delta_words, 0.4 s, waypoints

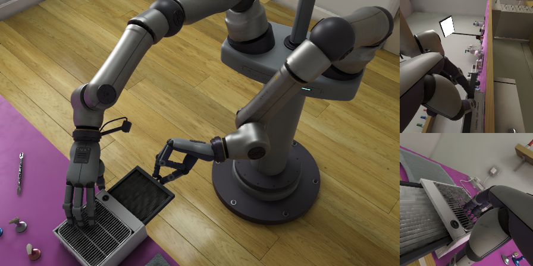R -257 813 450, -2 95 -32, -5 -32 -94, 106, tips 17 -12 136, 28 112 138, 6 113 138, -18 116 134. L -104 816 527, -65 53 -54, 76 43 -49, 0, tips 17 -40 136, 24 -63 137, 5 -31 79, -11 -28 70. Camera 865, 0 77 63, 100 0 0

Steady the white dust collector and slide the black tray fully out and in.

R down 8 away 2 tipaway 2 close 12t500500500i499492502m500500501r500500500 L left 23 up 1 near 27 tipaway 1 ccw 2 tipright 1t501498500i500502499m500500501r500500500
